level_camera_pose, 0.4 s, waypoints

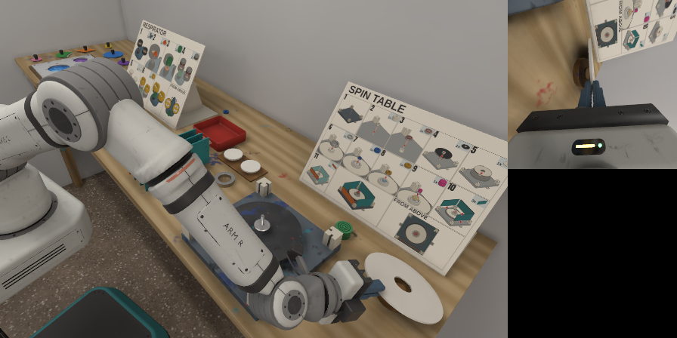R 243 529 337, 86 38 34, 36 -92 14, 3. Base. Camera 1443, 2 61 79, 100 -4 0
R561632334586538534536408514003 B500500500

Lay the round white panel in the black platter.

R560626334586538534536408514000
